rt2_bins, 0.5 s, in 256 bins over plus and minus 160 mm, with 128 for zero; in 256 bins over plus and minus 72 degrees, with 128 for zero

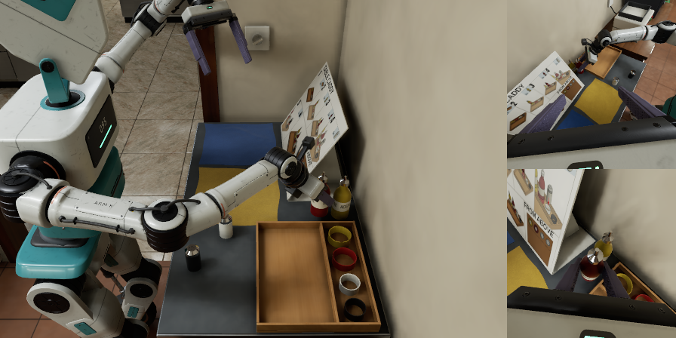R 710 -4 88, 49 41 -77, 65 -76 0, 49. L 449 204 388, 38 -52 -76, -77 -64 5, 128. Base. Camera 534 -893 885, -1 79 -62, 100 1 -1

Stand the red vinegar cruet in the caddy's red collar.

0 147 64 150 128 127 111 177 128 128 128 128 128 128 0 128 128 128
